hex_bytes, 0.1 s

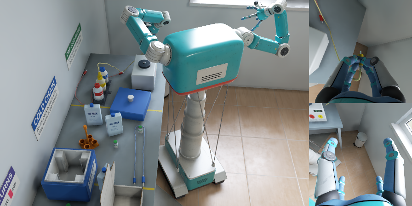R 621 1074 1859, -56 67 49, 81 29 52, 126, tips 0 -73 123, 72 0 123, 0 72 123, -72 0 123. L -53 1254 1955, -58 76 29, -69 -65 32, 4, tips 0 4 122, 6 0 122, 0 -13 121, -15 0 122. Base. Camera 1485, 0 70 71, 100 0 0

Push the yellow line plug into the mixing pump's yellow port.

8008008008008008000008008008008008008008008008008008008007FC7377AA81687E8D3FFF800800800800800800800800800800800800800800800
